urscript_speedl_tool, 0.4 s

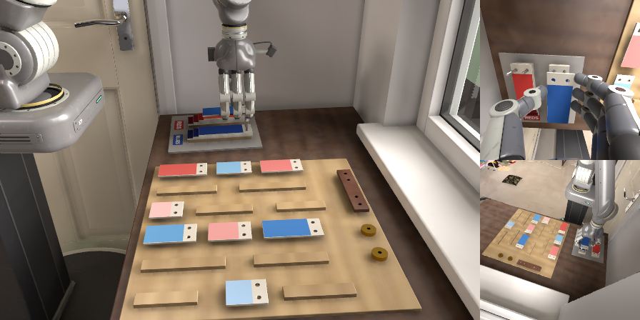R -20 450 1057, 0 100 -1, 8 -1 -100, 46, tips 0 -36 176, 30 34 178, 0 34 178, -30 33 178. Camera 548, -1 50 87, 100 2 0

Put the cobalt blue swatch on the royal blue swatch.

speedl(in_tool([0.002, -0.005, 0.005, 0.00, 0.00, 0.00]), a=5)
rq_move(203)
set_thumb([0.000, 0.000, 0.000])
set_index([0.000, 0.000, 0.000])
set_middle([0.000, 0.000, 0.000])
set_ring([0.000, 0.000, 0.000])
